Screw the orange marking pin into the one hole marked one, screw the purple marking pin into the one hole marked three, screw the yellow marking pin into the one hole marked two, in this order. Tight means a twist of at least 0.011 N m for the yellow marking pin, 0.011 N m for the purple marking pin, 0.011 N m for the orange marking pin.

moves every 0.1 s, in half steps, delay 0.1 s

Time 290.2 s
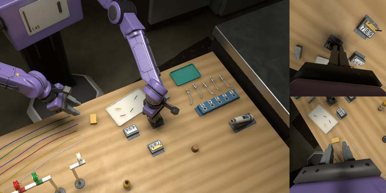C559 R449765394558582503505500400030e347675396 L525788396506600496445500416007e489711473

L500498500500534500493
L500500500500602500500
L500500500500634500500
L500500500500646500500
L500500500500650500500
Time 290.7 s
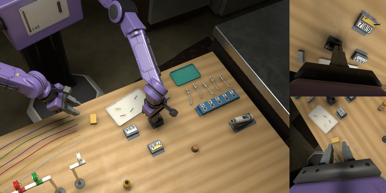C559 R449765394558582503505500400030e347675396 L525788396504600494415500447001e490711474

L499500501500652500500
L499500501500636500500
L499500501500560500500e498508496
L500500500500472500510
L500500500500402500507
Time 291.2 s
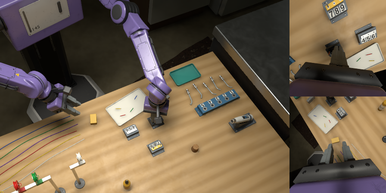C559 R449765394558582503505500400030e347675396 L525788396499600493401500514001e492713474

L500498500500366500500
L500498500500352500500
L500500500500350500500
L501500501499348499500e480500484
L501500501499364499500
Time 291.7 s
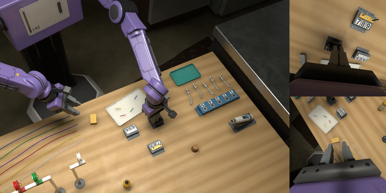C559 R449765394558582503505500400030e346675396 L525788396504600495428500431007e490711473

L500498500499440499500
L500498500500528500493
L500498500500600500500
L500500500500634500500
L500500500500646500500
